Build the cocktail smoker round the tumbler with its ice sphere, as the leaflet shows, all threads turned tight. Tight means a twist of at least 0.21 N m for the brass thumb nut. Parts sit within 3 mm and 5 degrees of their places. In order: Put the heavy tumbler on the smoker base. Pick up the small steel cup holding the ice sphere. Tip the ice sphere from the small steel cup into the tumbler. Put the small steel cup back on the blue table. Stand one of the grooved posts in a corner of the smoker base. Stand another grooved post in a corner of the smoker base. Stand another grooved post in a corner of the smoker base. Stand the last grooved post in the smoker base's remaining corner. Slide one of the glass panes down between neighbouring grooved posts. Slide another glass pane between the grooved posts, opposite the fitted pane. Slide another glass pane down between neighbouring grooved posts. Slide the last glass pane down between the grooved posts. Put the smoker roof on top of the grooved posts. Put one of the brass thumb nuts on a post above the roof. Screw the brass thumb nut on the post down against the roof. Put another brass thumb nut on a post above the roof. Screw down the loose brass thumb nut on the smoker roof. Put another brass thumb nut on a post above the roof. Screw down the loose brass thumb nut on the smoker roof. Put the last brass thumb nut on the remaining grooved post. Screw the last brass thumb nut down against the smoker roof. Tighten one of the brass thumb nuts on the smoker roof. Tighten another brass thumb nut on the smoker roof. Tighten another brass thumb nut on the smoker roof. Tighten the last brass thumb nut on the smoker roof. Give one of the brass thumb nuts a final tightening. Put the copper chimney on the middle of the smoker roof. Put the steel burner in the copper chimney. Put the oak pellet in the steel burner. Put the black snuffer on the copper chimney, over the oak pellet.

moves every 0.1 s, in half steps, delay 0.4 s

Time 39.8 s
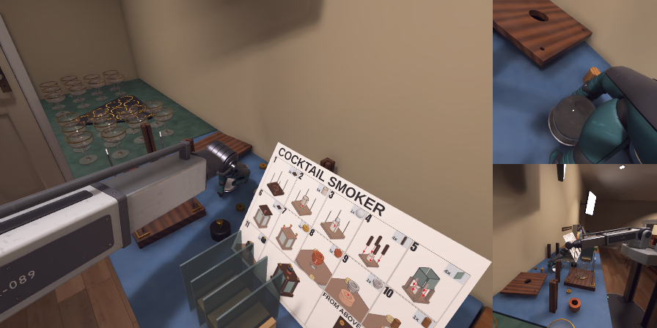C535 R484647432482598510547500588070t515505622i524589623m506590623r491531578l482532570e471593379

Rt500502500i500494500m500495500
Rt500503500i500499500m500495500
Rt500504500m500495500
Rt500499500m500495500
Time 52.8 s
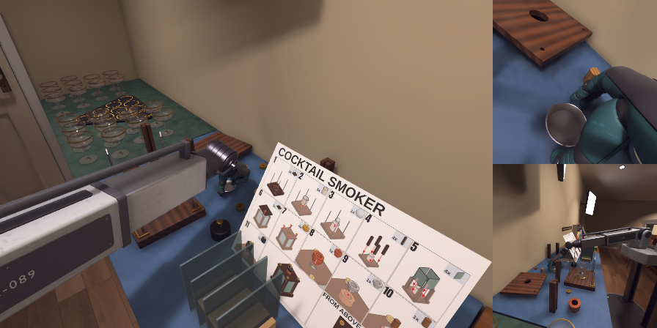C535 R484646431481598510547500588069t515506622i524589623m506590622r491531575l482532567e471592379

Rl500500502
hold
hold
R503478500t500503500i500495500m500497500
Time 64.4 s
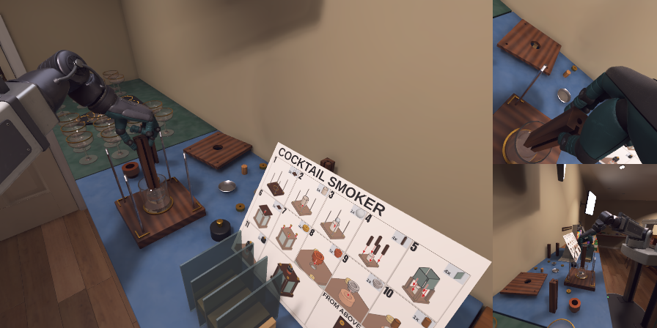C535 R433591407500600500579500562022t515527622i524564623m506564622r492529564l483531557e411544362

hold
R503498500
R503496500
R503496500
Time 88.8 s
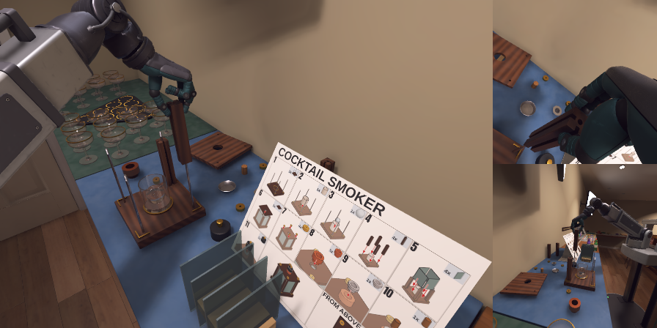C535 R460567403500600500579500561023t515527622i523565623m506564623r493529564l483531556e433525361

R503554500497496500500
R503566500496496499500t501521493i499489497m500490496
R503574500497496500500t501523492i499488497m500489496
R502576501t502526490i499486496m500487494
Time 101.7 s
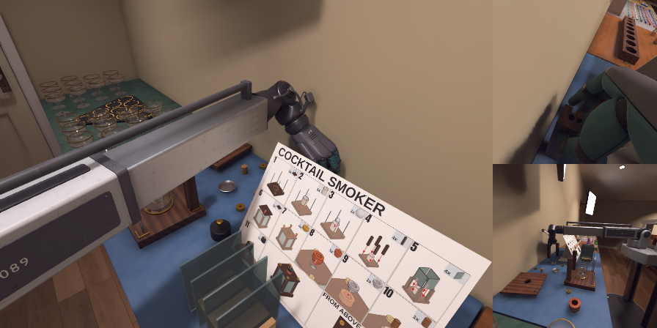C535 R554615411527594521560501420033t515525622i523581623m506566624r492531578l482532570e505568401

Rt502525490i499489500m499485494r500499496
R501498498t501523491i499491499m500482493r500499496l502500496
R501486498t500523492i500492499m500476491r500499496l502500496
R500474497t499522492i500493499m499475490r500499496
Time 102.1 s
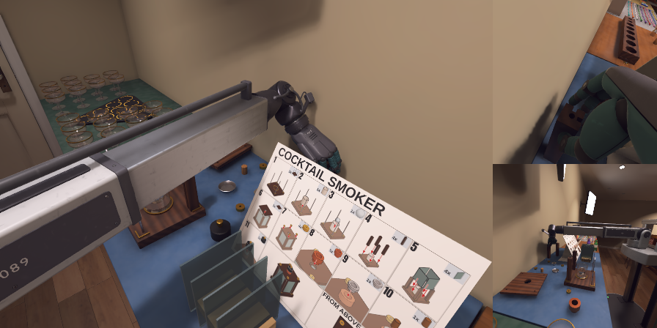C535 R554615411527594521560501420028t516529621i523579623m506566623r492531576l482531568e505568401

R495470496i500495499r500499496l501499496
R494474495t499524490i500498499r500499496l500499496
R496484495t499525490i500496499m504479490r500499496
R500494497t498525489i500494499r500499496l500500498
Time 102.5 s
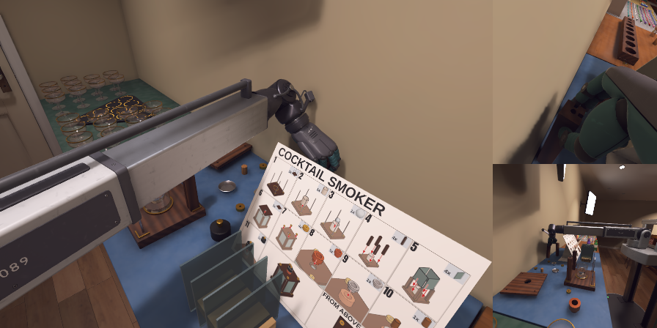C535 R554613411527594521560501420023t518531621i523570623m508567625r492529572l484531563e505565400

Rt497525490r500499496l500501498
hold
R500496500i500499500r500500497
R500476500
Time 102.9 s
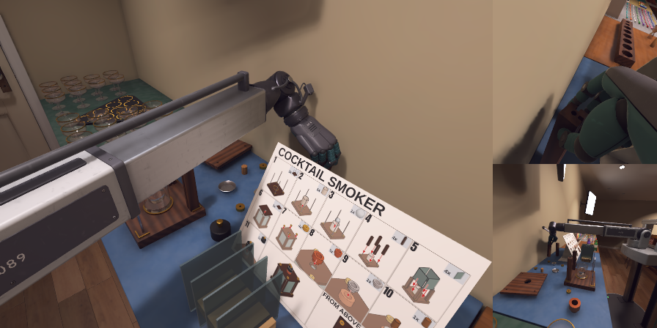C535 R552609410527594521560501420023t518530622i523571622m506565625r492528568l483530559e504562400

R498454499
R494430498
R488414499500496500500
R477404497500492500500
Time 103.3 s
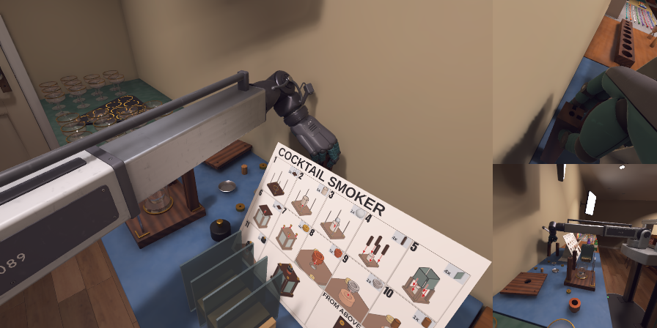C535 R552607410527594521560501420023t516530622i523570622m509566625r492528565l483531557e504560400

R465406496500488500500
R452414497498482499500
R438420498498478499500
R424434498498474499500
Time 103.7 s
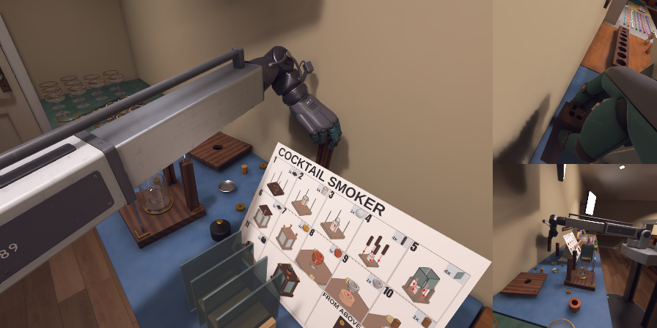C535 R549589410527594522563501422023t516530622i523570622m509566625r492528565l483531557e501545398

R415446496498472499500
R410458497498468499500m496476489r500501498l501500500
R404470497498466499500
R400478497500466497500t500525490m499475488
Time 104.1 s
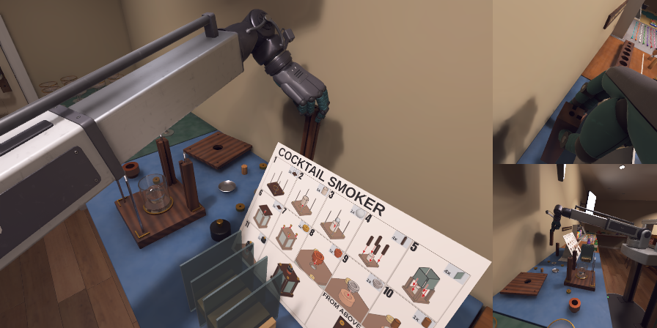C535 R536572410524594525574499433023t516530622i523570622m509566625r492528565l483531557e487530393

R401484495498466499500i500494499
R402484496498464499500
R401486498498464499500t498524490m505476488r499500498
R401486498498466499500
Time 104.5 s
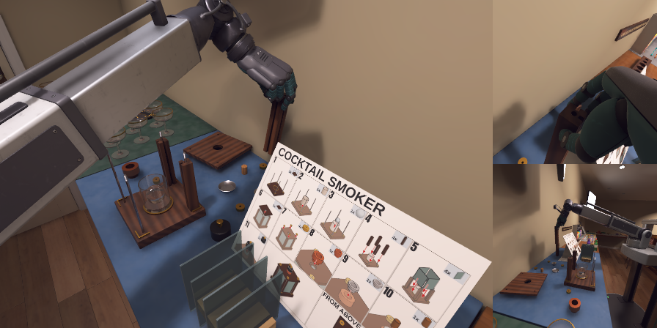C535 R514565409519594529588497453023t515531622i523573623m498564624r492529565l483531557e467525383

R401484498500466500500
R401484498500464500500t497526489i499499500m499478489
R402484496500464500500
R401486498500464497500t498526489i500501500m498476488l500500501
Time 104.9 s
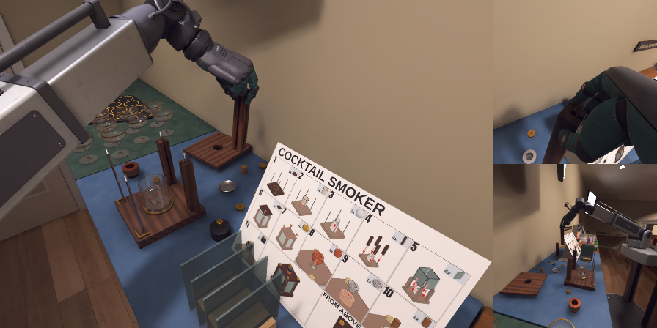C535 R492561409512594532597495478023t516530622i523570622m506565625r492528564l483531556e448524373

R401486498500466497500
R404484497500466500500t501525490i500498500m502474487
R403484499500464500500i500494499m506474486
R401484498500464500500
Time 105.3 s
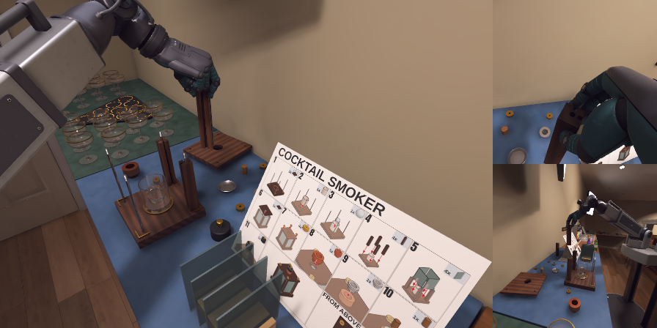C535 R469558408505594534600493505023t513530622i523570622m503566625r492528564l483531556e432522364

R401486498500464500500t498525490i499497499m501475487
R400486499501464498500i499500501m498478490
R403484499501464498500t499527489i500502501
R403484499500464500500t500525490i500498500m496478490
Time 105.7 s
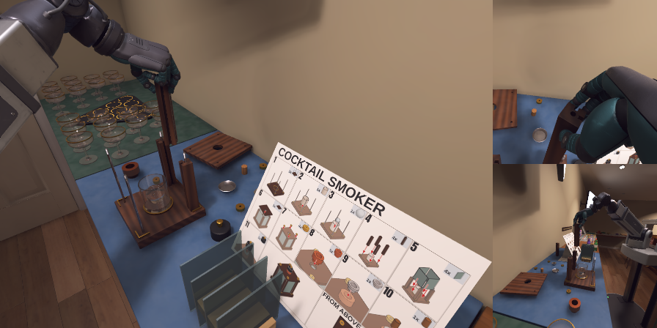C535 R447554408498594534595491530023t515529622i523569622m507565624r492528564l483531556e418520356

R404486500500466500500t502525490m495476489
R412500501500468500500
R424512500500472500500t503525490m497475487
R458514503500482500500i500496499m503475487
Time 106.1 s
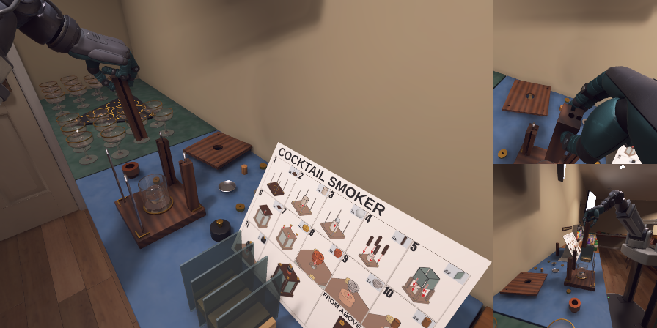C535 R424551407491594533583489554024t512529622i523569623m510567625r492528564l483531556e406519350

R488510503
R503504502
Rt499526490i499494499
hold
